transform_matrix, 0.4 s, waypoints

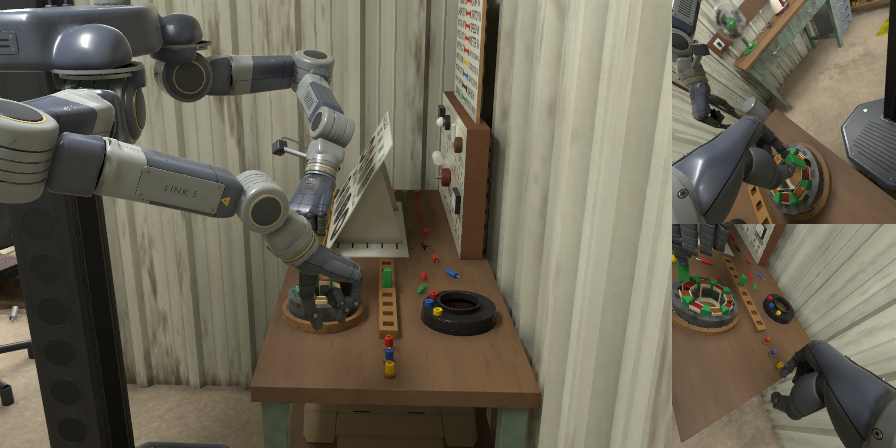R 416 -277 118, 0 0 -100, 82 58 0, 13, tips 15 27 124, 15 67 126, 6 43 74, -10 40 66, -21 39 60. L 348 -15 125, 1 0 -100, 33 94 0, 1, tips 15 -35 124, 16 -58 126, 7 -44 67, -10 -41 60, -21 -41 54. Base. Camera 489 -1177 583, -6 94 -33, 100 6 -1
right matrix: -0.579 0.815 0.000 0.416 0.815 0.579 0.002 -0.277 0.002 0.001 -1.000 0.118; gripper: 0.013; thumb: 0.015 0.027 0.124; index: 0.015 0.067 0.126; middle: 0.006 0.043 0.074; ring: -0.010 0.040 0.066; little: -0.021 0.039 0.060
left matrix: -0.944 0.331 0.008 0.348 0.331 0.944 -0.002 -0.015 -0.008 0.001 -1.000 0.125; gripper: 0.001; thumb: 0.015 -0.035 0.124; index: 0.016 -0.058 0.126; middle: 0.007 -0.044 0.067; ring: -0.010 -0.041 0.060; little: -0.021 -0.041 0.054
base: 0.000 0.000 0.000

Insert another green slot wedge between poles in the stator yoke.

right matrix: -0.579 0.815 0.000 0.416 0.815 0.579 0.001 -0.277 0.001 0.001 -1.000 0.119; index: 0.015 0.067 0.125; middle: 0.006 0.043 0.073
left matrix: -0.926 0.378 0.007 0.344 0.378 0.926 -0.001 -0.019 -0.007 0.001 -1.000 0.117; gripper: 0.000; thumb: 0.015 -0.042 0.123; index: 0.017 -0.050 0.124; middle: 0.007 -0.044 0.066
